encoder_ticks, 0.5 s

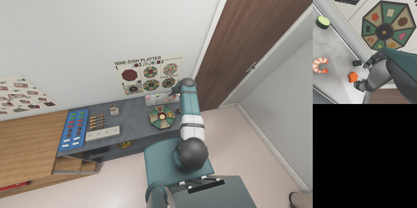R joints 17 80 67 -5 -19, 714 -192 66, -1 -20 -98, 100 -3 0, 28, tips 15 17 124, 15 77 126, 7 43 74. Torso joints 865. Base. Camera 10 158 985, 55 -11 -83, -20 -98 0
2238,2960,2807,1988,1834,28,15,17,124,15,77,126,7,43,74,865,0,0,2048

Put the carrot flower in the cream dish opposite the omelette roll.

2242,3008,2751,1992,1820,28,15,17,124,15,77,126,7,43,74,865,0,0,2048
